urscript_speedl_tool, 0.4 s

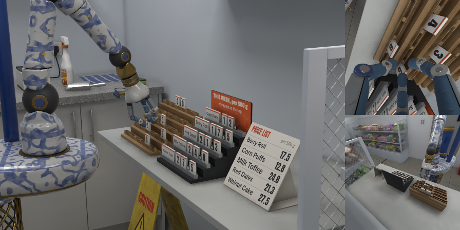R -95 457 1795, 34 93 17, 83 -38 41, 22, tips 0 -19 147, 17 10 147, -17 10 147. Base. Camera 571, -1 24 97, 100 2 0

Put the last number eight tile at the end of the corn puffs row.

speedl(in_tool([0.006, -0.011, 0.018, 0.00, -0.01, 0.01]), a=5)
rq_move(215)
set_thumb([0.000, 0.000, 0.000])
set_index([0.000, 0.000, 0.000])
set_middle([0.000, 0.000, 0.000])
set_base([0.000, 0.000, 0.000])
